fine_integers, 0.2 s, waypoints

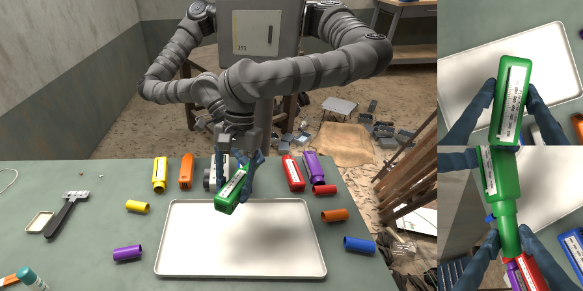R 563 112 155, 40 67 -63, -4 -67 -74, 28. L 693 94 167, 30 -1 -96, -16 -99 -4, 43. Camera 1073 225 609, -74 -31 -60, -35 94 -6
56310,11211,15470,-22779,2495,-4511,2822,69314,9409,16733,-30785,2559,-4673,4329

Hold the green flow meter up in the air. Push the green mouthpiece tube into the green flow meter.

56643,11158,15463,-22779,2510,-4513,1491,69334,9405,16744,-30780,2590,-4666,2996
